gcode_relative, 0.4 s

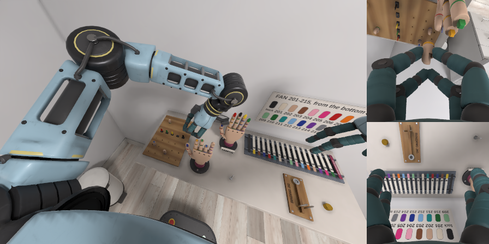R 419 -330 316, 0 0 -100, 0 100 0, 112, tips 19 -66 131, 19 66 131, -19 66 131, -19 -66 131. L 416 99 239, -6 47 -88, -97 -23 -6, 7, tips 19 12 128, 19 -12 130, -19 -4 130, -19 4 130. Base. Camera 128 24 617, 63 22 -75, 33 -94 0

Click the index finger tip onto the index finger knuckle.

T2 G91 G1 X-12.9 Y-18.8 Z5.5 A1.4 B-0.1 C-14.4 S0.0
